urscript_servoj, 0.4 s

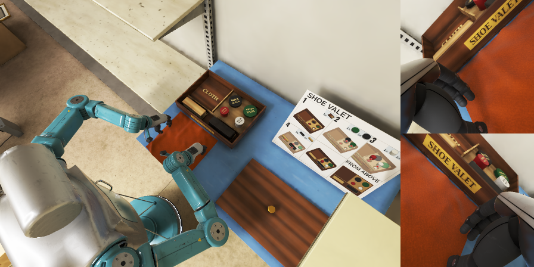R joints 67 28 -68 114 25 -94 71, 525 -84 39, 0 0 -100, 100 -1 0, 36, tips 15 21 124, 21 72 125, 4 72 126. L joints 76 41 -78 118 33 -83 74, 529 144 39, 0 0 -100, -100 1 0, 36, tips 15 -21 124, 21 -72 126, 4 -73 126. Torso joints 199. Base. Camera 379 -382 987, 23 35 -91, 67 -74 -11
servoj([1.1619, 0.4866, -1.1945, 1.9942, 0.4390, -1.6363, 1.2380]) # right
rq_move(159) # right
set_thumb([0.015, 0.021, 0.124]) # right
set_index([0.021, 0.072, 0.125]) # right
set_middle([0.004, 0.072, 0.126]) # right
servoj([1.3202, 0.7232, -1.3641, 2.0605, 0.5807, -1.4483, 1.2998]) # left
rq_move(159) # left
set_thumb([0.015, -0.021, 0.124]) # left
set_index([0.021, -0.072, 0.126]) # left
set_middle([0.004, -0.073, 0.126]) # left
set_torso([0.199])
set_base([0.000, 0.000, 0.0000])

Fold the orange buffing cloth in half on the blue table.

servoj([1.1216, 0.4839, -1.2178, 1.9652, 0.3900, -1.5956, 1.2521]) # right
rq_move(163) # right
set_thumb([0.015, 0.023, 0.124]) # right
set_index([0.021, 0.071, 0.125]) # right
set_middle([0.004, 0.071, 0.126]) # right
servoj([1.2746, 0.7261, -1.3823, 2.0358, 0.5277, -1.4037, 1.3059]) # left
rq_move(164) # left
set_thumb([0.015, -0.022, 0.124]) # left
set_index([0.021, -0.070, 0.126]) # left
set_middle([0.004, -0.071, 0.126]) # left
set_base([0.000, 0.000, -0.0002])
